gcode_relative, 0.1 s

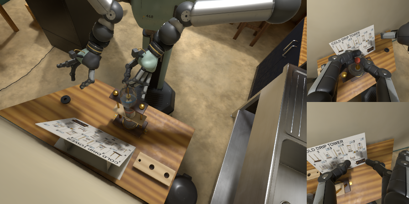R 526 -298 401, 60 -41 -69, -54 -84 3, 36, tips 0 -27 145, 23 99 132, 0 26 146, -23 103 129. L 525 -84 462, 52 -54 -66, -76 -65 -7, 9, tips 0 13 145, 23 -2 143, 0 -14 147, -23 -84 143. Base. Camera 900 13 1039, -46 2 -89, -13 99 9

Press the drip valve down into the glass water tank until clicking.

T1 G91 G1 X0.0 Y0.0 Z0.0 A0.0 B0.0 C0.0 S36.3
T2 G91 G1 X0.0 Y0.0 Z0.0 A0.0 B0.0 C0.0 S0.0
T2 M100 (thumb) 0.0 1.8 0.9
